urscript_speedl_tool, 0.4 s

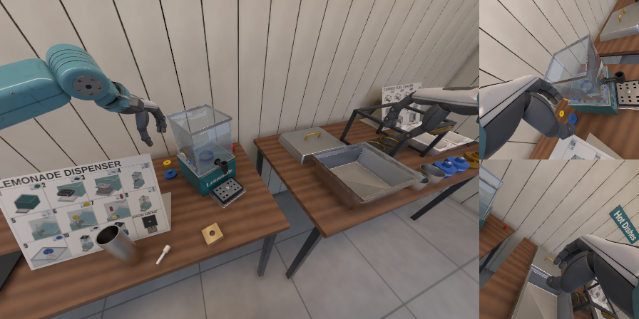R 393 200 354, -4 95 30, -14 -31 94, 28, tips 15 25 124, 21 68 125, 4 69 125. L -256 259 420, -1 100 3, -11 3 -99, 58, tips 15 -11 124, 21 -83 125, 4 -84 125. Base. Head 6 40. Camera 603, 0 65 76, 100 0 0

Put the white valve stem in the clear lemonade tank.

speedl(in_tool([0.000, 0.000, 0.000, 0.00, 0.00, 0.00]), a=5) # right
rq_move(180) # right
set_thumb([0.000, 0.000, 0.000]) # right
set_index([0.000, 0.000, 0.000]) # right
set_middle([0.000, 0.000, 0.000]) # right
speedl(in_tool([0.000, 0.000, 0.000, 0.00, 0.00, 0.00]), a=5) # left
rq_move(100) # left
set_thumb([0.000, 0.000, 0.000]) # left
set_index([0.000, 0.000, 0.000]) # left
set_middle([0.000, 0.000, 0.000]) # left
set_base([0.022, 0.306, -0.297])
set_head([0.00, 0.00])
